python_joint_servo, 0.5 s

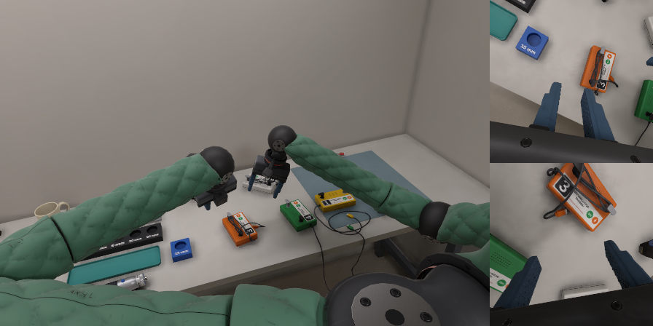R joints 48 5 -46 89 44 -98 77, 814 160 144, 14 30 -94, 35 88 33, 79. L joints 90 70 -96 129 58 -74 -99, 683 343 247, 48 5 -88, 26 -96 8, 26. Torso joints 737. Camera -66 406 845, 82 -18 -54, -26 -96 -8
right.servo_j([0.837, 0.088, -0.809, 1.558, 0.772, -1.708, 1.348])
right.gripper.move(0.079)
left.servo_j([1.563, 1.222, -1.671, 2.260, 1.020, -1.300, -1.730])
left.gripper.move(0.026)
torso.move(0.737)

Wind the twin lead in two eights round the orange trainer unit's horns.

right.servo_j([0.935, 0.024, -0.994, 1.432, 0.720, -1.697, 1.111])
right.gripper.move(0.095)
left.servo_j([1.576, 1.306, -1.664, 2.317, 1.020, -1.315, -1.798])
